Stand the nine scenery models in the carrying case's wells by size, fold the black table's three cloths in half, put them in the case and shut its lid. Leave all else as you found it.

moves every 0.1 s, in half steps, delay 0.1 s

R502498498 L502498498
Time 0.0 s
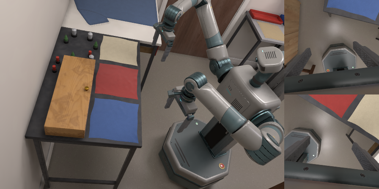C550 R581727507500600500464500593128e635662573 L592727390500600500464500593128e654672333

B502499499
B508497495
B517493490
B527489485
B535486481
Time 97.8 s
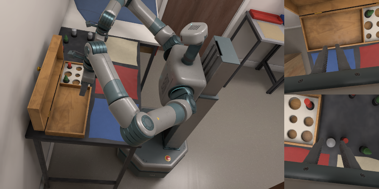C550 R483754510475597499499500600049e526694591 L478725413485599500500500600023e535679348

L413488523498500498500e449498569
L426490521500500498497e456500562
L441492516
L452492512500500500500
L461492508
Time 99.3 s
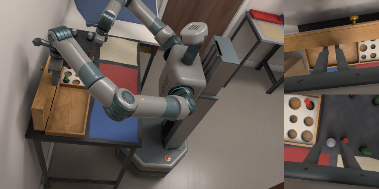C550 R483754510475597499499500600049e526694591 L450722418488599500500500600020e522679368

L486498499
L488498499
L488498499
L490498500
L490498500
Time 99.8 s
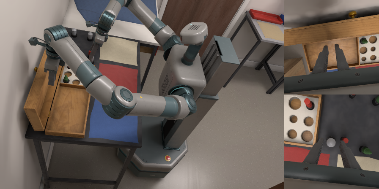C550 R483754510475597499499500600049e526694591 L448722418488599500500500600020e521679370

L492500500
L490498500
L492498500
L494498501
L494500499
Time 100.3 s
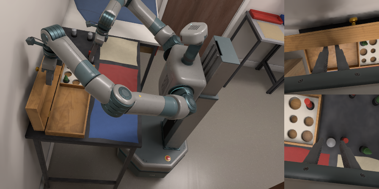C550 R483754510475597499499500600049e526694591 L445722418488599500500500600020e520679372

L494500499
hold
hold
hold
hold
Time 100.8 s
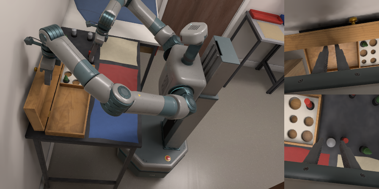C550 R483754510475597499499500600049e526694591 L444722418488599500500500600020e520680373

hold
hold
L502498498
hold
hold
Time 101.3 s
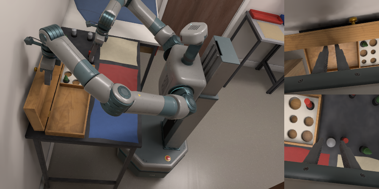C550 R483754510475597499499500600049e526694591 L444722418488599500500500600020e520680373

L502498498
hold
hold
hold
hold
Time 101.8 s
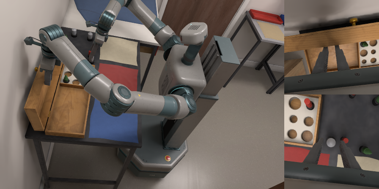C550 R483754510475597499499500600049e526694591 L444722418488599500500500600020e520680373

hold
hold
hold
hold
hold
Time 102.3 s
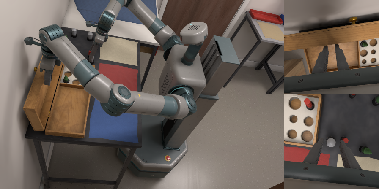C550 R483754510475597499499500600049e526694591 L444722418488599500500500600020e520680373

hold
hold
hold
hold
hold
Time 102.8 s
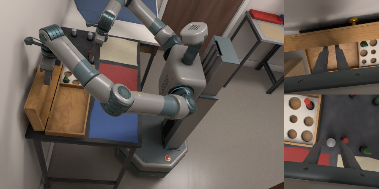C550 R483754510475597499499500600049e526694591 L444722418488599500500500600020e520680373

hold
hold
hold
hold
hold
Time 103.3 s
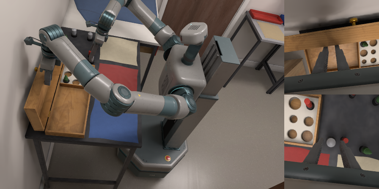C550 R483754510475597499499500600049e526694591 L444722418488599500500500600020e520680373

hold
hold
hold
hold
hold
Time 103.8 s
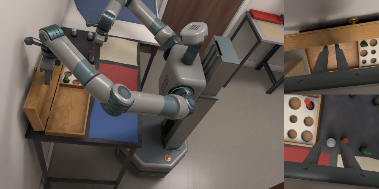C550 R483754510475597499499500600049e526694591 L444722418488599500500500600020e520680373

hold
hold
hold
hold
hold
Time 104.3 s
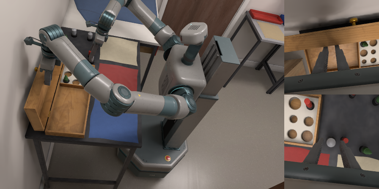C550 R483754510475597499499500600049e526694591 L444722418488599500500500600020e520680373

hold
hold
hold
hold
hold
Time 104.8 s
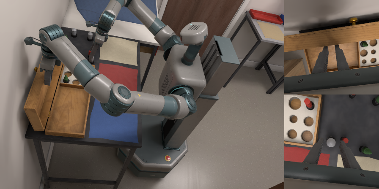C550 R483754510475597499499500600049e526694591 L444722418488599500500500600020e520680373

hold
hold
hold
hold
hold
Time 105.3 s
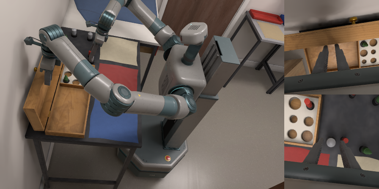C550 R483754510475597499499500600049e526694591 L444722418488599500500500600020e520680373

hold
hold
hold
hold
hold
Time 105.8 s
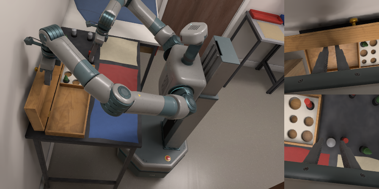C550 R483754510475597499499500600049e526694591 L444722418488599500500500600020e520680373

hold
hold
hold
hold
hold
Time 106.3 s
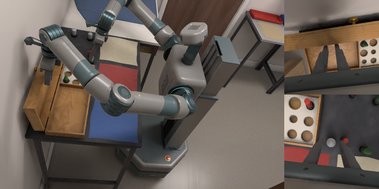C550 R483754510475597499499500600049e526694591 L444722418488599500500500600020e520680373

hold
hold
hold
hold
hold
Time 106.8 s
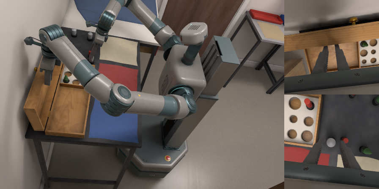C550 R483754510475597499499500600049e526694591 L444722418488599500500500600020e520680373

hold
hold
hold
hold
hold
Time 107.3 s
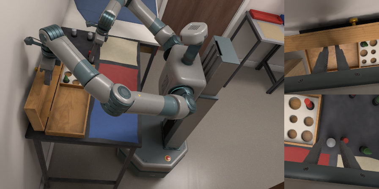C550 R483754510475597499499500600049e526694591 L444722418488599500500500600020e520680373

hold
hold
hold
hold
hold
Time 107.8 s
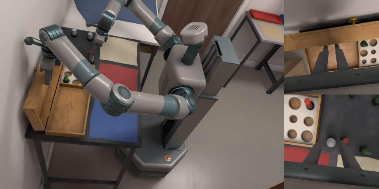C550 R483754510475597499499500600049e526694591 L444722418488599500500500600020e520680373

hold
L513498499
L523498499500500500505
L539498500
L555498499500500500505
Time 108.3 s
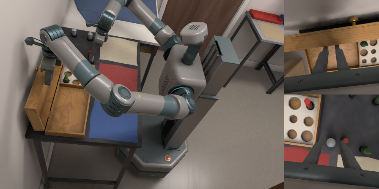C550 R483754510475597499499500600049e526694591 L445722418488599500500500600025e520680372

L576498498e529492449
L593500493e538492436
L605504487502500502500e546494426
L610506480502500502504
L614508475501500504500
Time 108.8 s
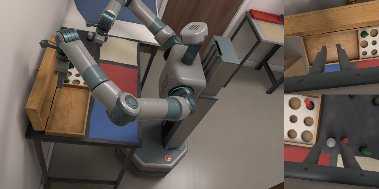C550 R483754510475597499499501600049e526694591 L459722417487599499500501600030e527678360

R502498500 L614510471501500504500
L614510471501500504500
L612512471501500504504e560508429
L612510471501500504500e561506433
L614510471499500504500e562506437
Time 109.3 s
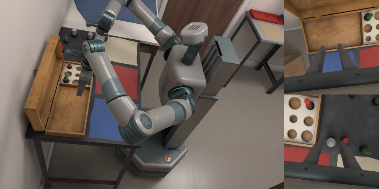C550 R483754510475597499499500600049e526694591 L482724412483598500500500600038e539679344

L614510471499500504500e561510441
L612510471499500504503e561512443
L606510471501500504500e560514447
L600510474
L591508476500500502500
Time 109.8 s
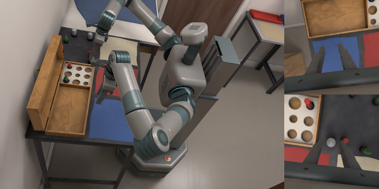C550 R483754510475597499499500600049e526694591 L504727406478598500500500600041e553681331

L580508480500500502500
L567504483
L556504487500500502503
L543502491
L530502492
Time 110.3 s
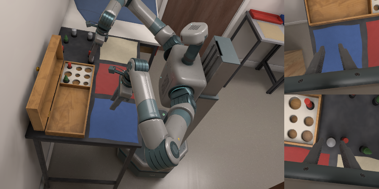C550 R483754510475597499499500600049e526694591 L520729402476597500500500600044e562683324

L519500496
hold
L506498501500500500500
hold
hold
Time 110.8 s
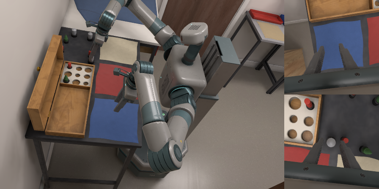C550 R483754510475597499499500600049e526694591 L524729401476597500500500600044e564684322

L502498500
hold
hold
hold
hold
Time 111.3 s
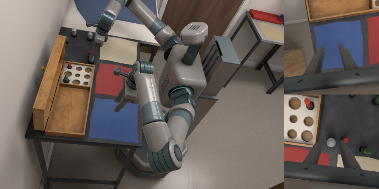C550 R483754510475597499499500600049e526694591 L524729401476597500500500600044e564684322

hold
hold
hold
hold
hold
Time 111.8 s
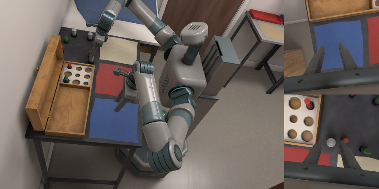C550 R483754510475597499499500600049e526694591 L524729401476597500500500600044e564684322

hold
hold
hold
R502508500
R502518500500502500500
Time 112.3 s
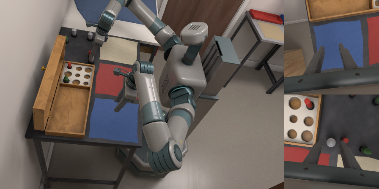C550 R483754510475597499499500600049e526694591 L524729401476597500500500600044e564684322

R502528500
R502534500
R504532499
R504530501
R504522501
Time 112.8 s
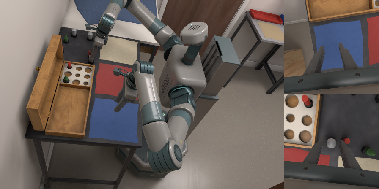C550 R483759510475597500500500600049e525697591 L524729401476597500500500600044e564684322

R502516500
R502508500502500498500
hold
hold
R502498500500500500500
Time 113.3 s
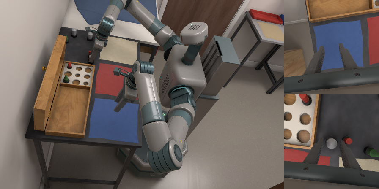C550 R484763510476597501500499600049e524699591 L524729401476597500500500600044e564684322

hold
hold
hold
hold
hold
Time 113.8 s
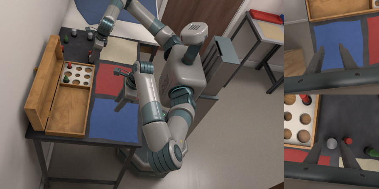C550 R484762510476597500500500600049e524699591 L524729401476597500500500600044e564684322

R502500500500500500496
hold
R502498500500500500496
R502498502
R502498502500500500496
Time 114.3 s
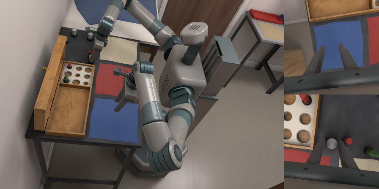C550 R484763510476597501500499600041e524699591 L524729401476597500500500600044e564684322

hold
R502498500500500500496
hold
R502498500500500502496
hold
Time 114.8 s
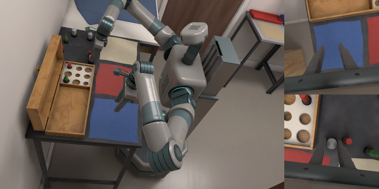C550 R484763510476597501500499600030e524699591 L524729401476597500500500600044e564684322

R502498500500500500496
R502498500
hold
hold
hold
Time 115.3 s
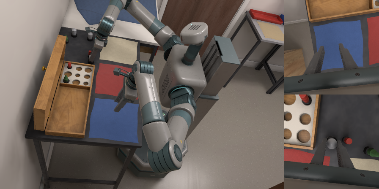C550 R484763510476597501500499600029e524699591 L524729401476597500500500600044e564684322

hold
hold
hold
hold
hold
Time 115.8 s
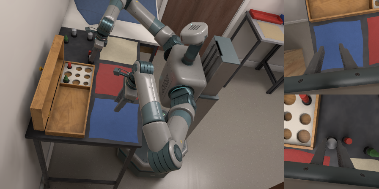C550 R484763510476597501500499600029e524699591 L524729401476597500500500600044e564684322

hold
hold
hold
hold
hold
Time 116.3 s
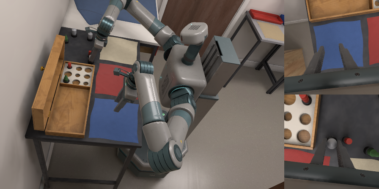C550 R484763510476597501500499600029e524699591 L524729401476597500500500600044e564684322

R502490500
R502478500e504484499
R502458500498500502500
R502440500
R500420498
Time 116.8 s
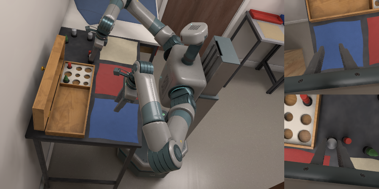C550 R484760510476597500500500600029e525697591 L523729401476597500500500600044e564684322

R494408491
R476416468
R456436446
R439462422e457474413
R429482411e451484402
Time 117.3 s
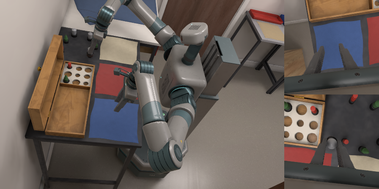C550 R480744506476597500500501600029e524690586 L524729401476597500500500600044e564684322

R426492407e452490398 Le504496501
R428496407
R431496412
R436498417
R442504428
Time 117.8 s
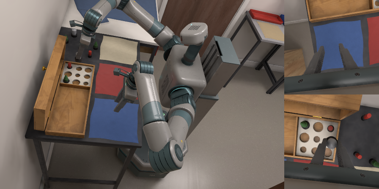C550 R466742488476597500500500600029e515687565 L524729401476597500500500600044e565684322

R450512438
R463526453
R474538468
R485546483
R493546492
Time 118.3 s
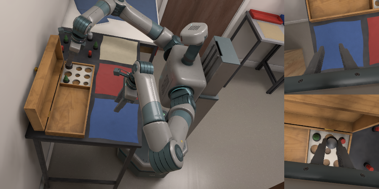C550 R456746475476597500500500600029e510690551 L524729401476597500500500600044e565683322

R500542498
R502532500
R502524502
R502516502
hold
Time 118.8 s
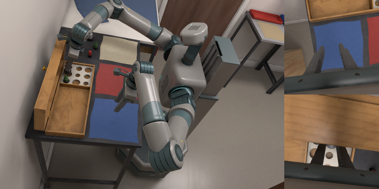C550 R455754474475597500500500600029e508694551 L524729401476597500500500600044e565683322

hold
hold
hold
hold
hold
